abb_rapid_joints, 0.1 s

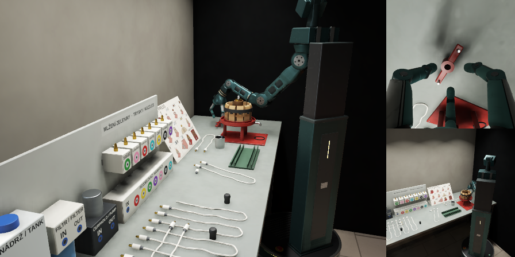R joints -27 36 78 15 -77 158, 555 273 72, 0 0 -100, -64 -77 0, 63, tips 0 -40 152, 34 20 152, -35 20 152. Torso joints 699. Base. Camera -1371 1285 637, 88 -37 -29, -39 -92 -1
MoveAbsJ [-26.9,35.9,78.2,15.1,-76.8,158.2], vmax, fine, tool0;
g_MoveTo 63.3;
Set_thumb [0.0,-40.1,152.1];
Set_index [34.3,19.8,152.3];
Set_middle [-34.7,20.0,152.4];
Set_torso [699.4];
Set_base [0.0,0.0,0.0];

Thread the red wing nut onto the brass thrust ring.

MoveAbsJ [-26.9,35.9,78.0,15.1,-76.6,158.2], vmax, fine, tool0;
g_MoveTo 63.5;
Set_thumb [0.0,-39.9,152.0];
Set_index [34.8,19.8,152.4];
Set_middle [-35.2,20.0,152.5];
Set_torso [700.7];
